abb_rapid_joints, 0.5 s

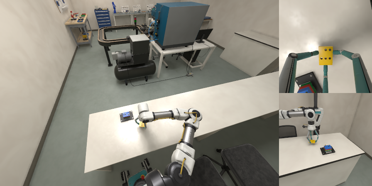R joints 94 60 -82 135 94 -95 -45, 462 -211 50, 0 0 -100, -49 87 0, 55, tips 0 -33 199, 30 17 200, -30 18 199. Torso joints 269. Camera 141 -41 945, 60 -26 -76, -41 -91 0
MoveAbsJ [94.4,60.4,-82.2,134.9,93.7,-95.3,-44.6], vmax, fine, tool0;
g_MoveTo 55.1;
Set_thumb [0.0,-32.7,198.9];
Set_index [29.6,17.5,199.5];
Set_middle [-30.0,17.7,199.1];
Set_torso [268.8];

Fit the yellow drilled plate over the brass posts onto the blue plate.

MoveAbsJ [99.5,39.8,-81.1,110.1,96.4,-100.0,-62.7], vmax, fine, tool0;
g_MoveTo 40.2;
Set_thumb [0.0,-24.1,197.1];
Set_index [17.5,10.0,196.9];
Set_middle [-18.5,11.3,196.6];
